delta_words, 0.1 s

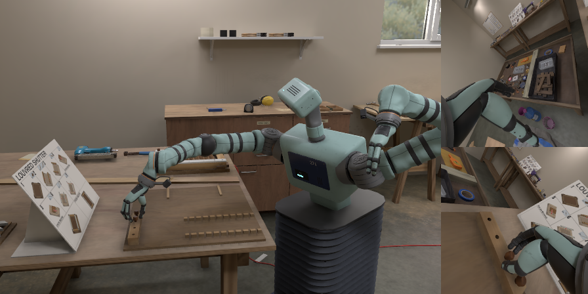R -295 588 1171, 0 100 0, -84 0 -54, 23, tips 13 21 105, 20 57 106, 5 57 105. L 426 339 982, 0 100 1, 53 0 84, 81, tips 13 10 103, 18 -89 104, 3 -90 105. Base. Camera 1441, 0 28 96, 100 0 0

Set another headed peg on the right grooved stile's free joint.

R right 0 close 10t500506500i500494500m501496500 L right 0 tipaway 0 B500500500
